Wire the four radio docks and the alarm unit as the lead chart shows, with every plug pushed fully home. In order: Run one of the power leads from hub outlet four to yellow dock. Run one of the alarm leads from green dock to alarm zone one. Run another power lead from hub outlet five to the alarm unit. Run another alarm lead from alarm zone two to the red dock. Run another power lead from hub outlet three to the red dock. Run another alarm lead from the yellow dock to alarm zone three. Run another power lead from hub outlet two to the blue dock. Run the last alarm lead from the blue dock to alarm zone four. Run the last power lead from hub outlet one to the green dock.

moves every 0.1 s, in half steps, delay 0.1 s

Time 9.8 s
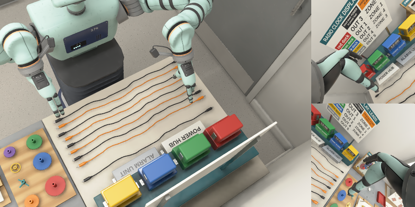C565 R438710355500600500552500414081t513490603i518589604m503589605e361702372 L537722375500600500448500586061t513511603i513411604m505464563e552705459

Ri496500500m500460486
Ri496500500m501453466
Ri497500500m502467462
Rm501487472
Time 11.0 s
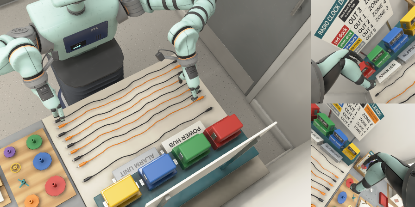C565 R440725349500600501552501414037t513504599i513570595m505536563e359709368 L544735379500600501448499586037t513496599i513429595m505464563e559713466

R514602461500498502500t500511492i500490496 L554590532t501489492i501510496
R512602460t501511496i501491499 L552590532t501489496i501510499
R512604460t501509499i502488500 L554590534502498502500t501491499i502512500
R512604460502500500500t501510499i500495500 L554590534t501490499i501505500
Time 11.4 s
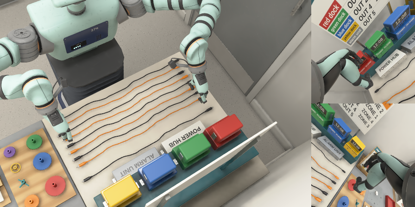C565 R443749339498600501552502415018t514517591i514559591m505536563e358717364 L557756385499600501448498585018t514483591i514442591m505464563e565723476

R514604459t501507500i501495500 L554592532t500493500i500505500
R514604459i500497500 L554592532t500495500
R514604459t500498500i501495499m500500499 L554590532t499502500i500505499m500500499
R512602458500500500500t499495500i500499500 L554590532502498502500t500505500i500501500
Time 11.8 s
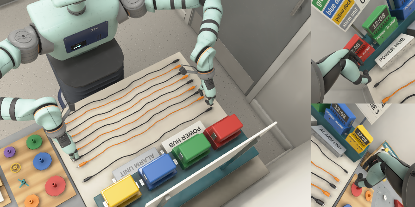C565 R446772330498600503552503415009t515523591i515553591m505536563e360727359 L569777392499600502448498585009t514477591i515447591m505464563e568732485

R512602460t500502500 L551588530t501498500
R512596462e527544480 L547580529
R511584466 L542572526
R508570472t500504498i501494498 L536562523t500496498i501506498
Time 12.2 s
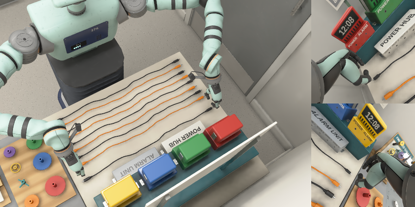C565 R449794321498600504553504415008t515525591i515553591m505536562e365736355 L580796398498600503447496585007t515475591i515447591m505464562e569738490

R506558477t500498500i500500501 L529550520t500502500i500500501
R505544481500498500500t500501499i500498499 L523538517t500501500i500498500e501510496
R502532486t500500501i499503501 L516528512t500500501i500497501
R501518492 L509514507i500499500
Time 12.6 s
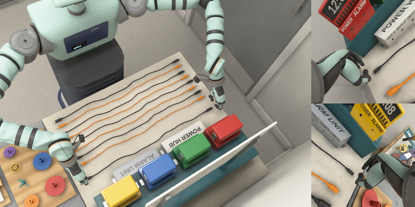C565 R450805317497600504554505416006t515526590i515551591m505536562e368742353 L586805401498600503447496585007t515475590i515447591m505464562e569740491

R500506498
hold
hold
hold
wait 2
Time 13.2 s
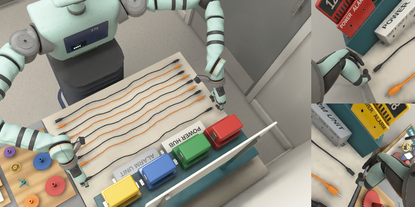C565 R451806316498600503553504416006t514526591i515553592m505536562e368743353 L586806401498600503447496585006t515474591i515447592m505464562e569741491

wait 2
R498494502 L496496503
L496494503
hold
R498496502
hold
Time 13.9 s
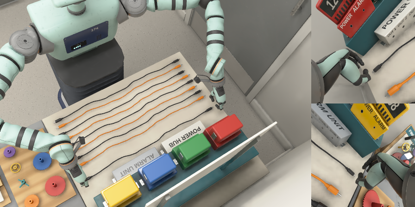C565 R451806317498600503553504416006t514526591i515553592m505536562e368743353 L586806401498600503447496585006t515474591i515447592m505464562e569741491

hold
R507508507 L487506494
R525524514500502500500 L471522482
R531536517 L466536479
R525542514 L471542482
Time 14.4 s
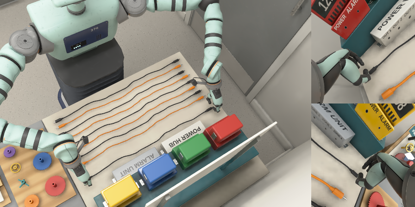C565 R455811319497600504553505415006t514526591i515553592m505536562e373746352 L581811398498600503447496585006t515474591i515447592m505464562e569744488

R514538510 L480538489500502500500
R505530505 L491530497
R498518502 L496520503500500500500
hold
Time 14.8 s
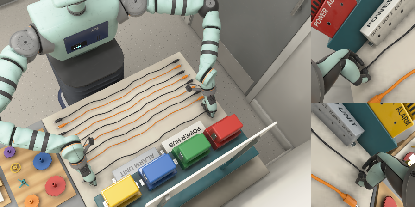C565 R457818320497600504553504415006t514526591i515553592m505536562e375751351 L579818396498600503447496585006t515474591i515447592m505464562e569748486

hold
Rt500501500i500499500
Rt500505500i501495500 Lt499496500i500505500
hold
Ri501495500 Lt500496500i501505500
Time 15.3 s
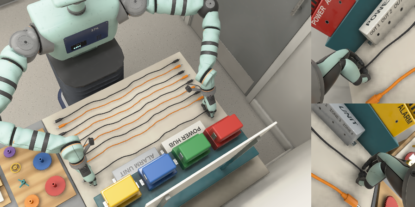C565 R457818320497600504553504415001t515529591i515550592m505536562e375751351 L579818396498600503447496585002t514472591i515450592m505464562e569748485

Rt500502500i500495500 Li501505500
Rt500502500i500495500 Lt500497500i500505500
Rt500503499i500495499 Lt500497500i500505500
Rt501504497i501495497 Lt500500499i500501499
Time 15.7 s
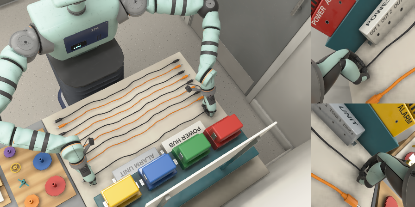C565 R457818320498600504553504415000t514531591i515546593m505536562e375751351 L579818396498600503447496585000t514469591i515455593m505464562e569748485

Rt502512492i503488491m500500498 Lt501491494i502509493m500500499
Rt503519486i504482485m500500497 Lt503484488i504516487m500500497
Rt503522485i505480483 Lt504478485i505520484
R504480510500494498500t503521486m500500497 L485482496500504500500m500500497
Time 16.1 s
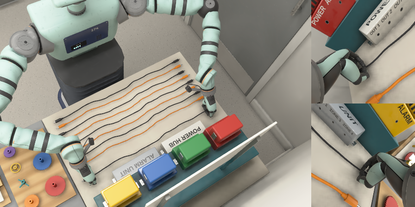C565 R457818320498600504553504415000t515532590i516545592m506536559e375751351 L578818396498600503448496585000t514468590i516456591m506464559e569748485

R510452523500486498500 L466458491500512500500m500500497
R511434531500472500500m500500497 L452438489498524500500i505520484
R507430533500458500500 L442430491498540500500m500500497
R503434532500452498500 L442430491498550500500
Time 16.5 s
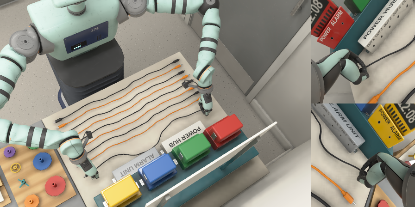C565 R459806325497600503569504428000t515533590i516545592m506536556e372745352 L570807394498600503464497593000t514468590i516456592m506464556e569743487

R500440526500448498500m500500498 L446436492498552500500
R500444524500448498500 L450442494500552500500t504479485i505520483m500500498
R500444524502448498500 L453444495500552502500
R498446527502448500500m500501498e491478506 L451444496498554502500
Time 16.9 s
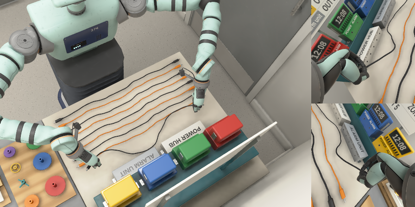C565 R460794331498600501591502459000t515533590i516545592m506536554e367740354 L559795393500600503502497600000t514468590i516456592m506464554e569739487

R500448526500448498500 L451444496498554502500m500499499
R500458528500448498500 L451454496498552502500
R500468528502448498500 L448466494498552500500
R502478528502448500500 L446476492498552500500
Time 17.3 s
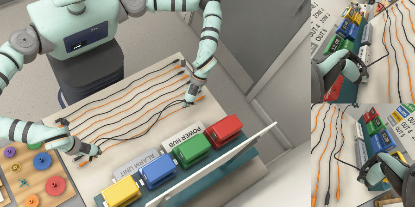C565 R460785337499600500600501502000t515533590i516545592m506537553e367738354 L546785391501600501545499589000t514468590i516456592m506463553e569738484

R502486528502448500500 L444486491498552502500
R502492528502452498500 L444494493500550502500
R502496528500456498500 L450496494500544500500e497510458
R502498526500462500500 L457496495498538500500e496508462
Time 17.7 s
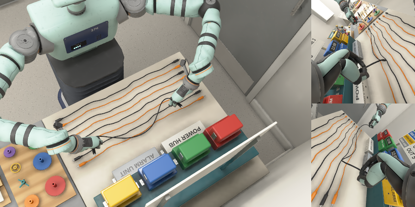C565 R461784342500600500594500534000t515533590i516545592m506537553e370741353 L536784390500600500571499570000t514468590i516456592m506463553e568741476

R501498520500468500500 L463496496498532502500
R502496516500476500500 L471498498500524502500
R500496512500482500500 L480498499500518500500
R499496508500490500500 L488496500500512500500
